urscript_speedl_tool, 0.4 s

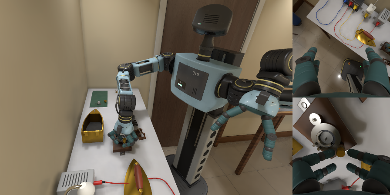R -62 544 540, -5 99 -12, 92 0 -40, 23, tips 19 -20 109, 19 20 109, -19 19 109, -19 -19 109. L 279 266 316, -32 90 -30, -74 -4 68, 112, tips 19 66 131, 19 -66 131, -19 -66 131, -19 66 131. Base. Camera 583, 4 46 89, 100 -10 0

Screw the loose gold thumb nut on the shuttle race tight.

speedl(in_tool([0.016, 0.037, -0.003, -0.27, -0.01, -2.08]), a=5) # right
rq_move(218) # right
set_thumb([0.000, 0.013, 0.001]) # right
set_index([0.000, -0.013, -0.001]) # right
set_middle([0.000, -0.013, 0.000]) # right
set_ring([0.000, 0.012, 0.001]) # right
speedl(in_tool([0.000, 0.000, 0.000, 0.00, 0.00, 0.00]), a=5) # left
rq_move(0) # left
set_thumb([0.000, 0.000, 0.000]) # left
set_index([0.000, 0.000, 0.000]) # left
set_middle([0.000, 0.000, 0.000]) # left
set_ring([0.000, 0.000, 0.000]) # left
set_base([0.000, 0.000, 0.000])
